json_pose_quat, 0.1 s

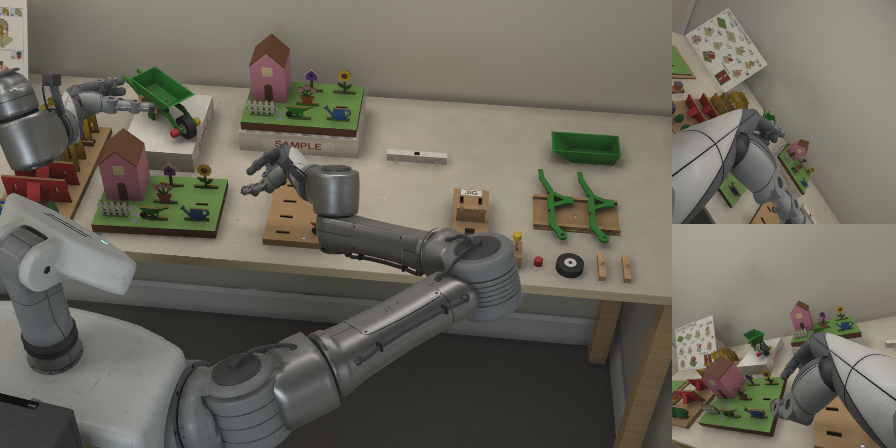R 670 -26 147, -7 82 -57, 99 12 5, 18, tips 15 27 134, 16 75 135, 7 47 80, -11 43 71. L 575 130 375, 72 -66 -21, -60 -74 30, 104, tips 9 10 133, 25 -112 135, 6 -113 135, -11 -113 131. Base. Camera -623 -565 1358, 70 20 -69, 27 -96 -1
{"right": {"position": [0.670, -0.026, 0.147], "rotation": [0.331, -0.580, -0.670, -0.324], "gripper": 0.018, "thumb": [0.015, 0.027, 0.134], "index": [0.016, 0.075, 0.135], "middle": [0.007, 0.047, 0.080], "ring": [-0.011, 0.043, 0.071]}, "left": {"position": [0.575, 0.130, 0.375], "rotation": [0.316, 0.759, -0.170, 0.543], "gripper": 0.104, "thumb": [0.009, 0.010, 0.133], "index": [0.025, -0.112, 0.135], "middle": [0.006, -0.113, 0.135], "ring": [-0.011, -0.113, 0.131]}, "base": [0.000, 0.000, 0.000]}

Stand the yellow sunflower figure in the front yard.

{"right": {"position": [0.657, -0.045, 0.143], "rotation": [0.333, -0.577, -0.675, -0.317], "middle": [0.006, 0.047, 0.080]}, "left": {"rotation": [0.316, 0.759, -0.169, 0.543]}}
